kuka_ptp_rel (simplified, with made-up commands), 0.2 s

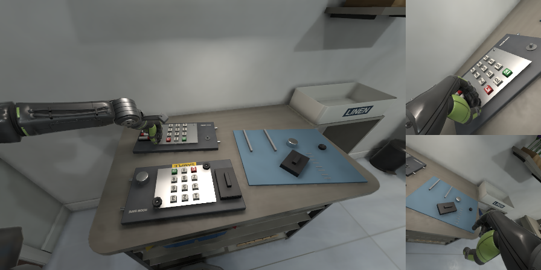R joints 134 90 -93 122 93 -94 32, 351 -383 235, -1 0 -100, 100 0 -1, 28, tips 15 17 124, 15 77 125, 6 43 74, -10 40 66, -21 39 60. L joints 114 59 -122 109 64 -55 65, 525 290 46, 0 0 -100, -100 -9 1, 18, tips 16 -31 124, 24 -65 125, 6 -63 125, -10 -41 57, -21 -40 52. Torso joints 291. Base. Head 10 41. Camera 104 15 468, 75 14 -65, 18 -98 0

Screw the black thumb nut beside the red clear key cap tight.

R: GRIP(28.4)
L: PTP_REL {A1 -0.06, A2 2.26, A3 -0.26, A4 -3.21, A5 11.03, A6 8.29, A7 -24.25}
L: GRIP(3.1)
L: SET_thumb({thumb_x -1.4, thumb_y 7.9, thumb_z 4.1})
L: SET_index({index_x 0.7, index_y -3.5, index_z 1.0})
L: SET_middle({middle_x 0.2, middle_y -4.2, middle_z 1.4})
L: SET_little({little_x -0.4, little_y -1.1, little_z -0.9})
